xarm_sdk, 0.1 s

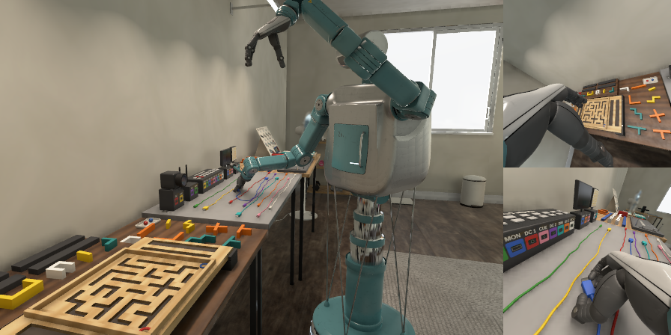R 389 -569 -2, 39 -30 -87, -61 -79 0, 19, tips 18 23 107, 17 70 108, 6 44 72. L 559 99 574, 0 0 -100, -100 0 0, 96, tips 15 12 123, 21 -106 124, 4 -106 125. Base. Camera 1046 1026 436, -42 -89 -18, -90 43 0
right.set_servo_cartesian([388.9, -569.3, -1.6, -179.8, -29.5, -37.8])
right.set_gripper_position(165)
right.move_thumb(17.6, 23.4, 106.6)
right.move_index(16.7, 70.5, 108.2)
right.move_middle(6.3, 43.6, 71.8)
left.set_servo_cartesian([558.8, 99.0, 573.8, 179.9, -0.1, -90.0])
left.set_gripper_position(850)
left.move_thumb(15.2, 12.0, 123.1)
left.move_index(21.2, -105.7, 124.2)
left.move_middle(4.1, -106.2, 125.3)
base.move(0.0, 0.0, 0.0)

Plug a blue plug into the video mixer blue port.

right.set_servo_cartesian([388.9, -569.2, 3.0, -179.8, -29.6, -37.8])
right.set_gripper_position(155)
right.move_thumb(17.5, 23.6, 106.5)
right.move_index(16.7, 70.0, 108.2)
right.move_middle(6.3, 43.6, 73.4)
base.move(0.1, -0.1, 0.0)
